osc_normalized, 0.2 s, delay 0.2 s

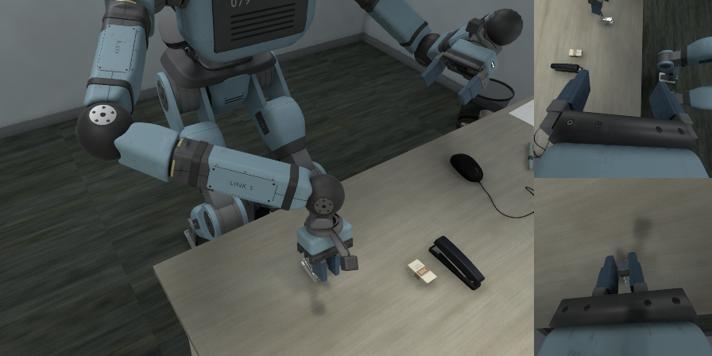R 705 -204 62, 25 -1 -97, -6 -100 -1, 19. L 577 199 294, 1 -79 -61, -99 6 -9, 94. Camera 1046 -586 751, -61 42 -67, 54 84 3

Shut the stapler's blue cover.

[-0.041, 0.002, 0.005, -0.013, -0.209, -0.001, 0.71, 0.000, 0.000, 0.000, 0.000, 0.000, 0.000, -1.00]
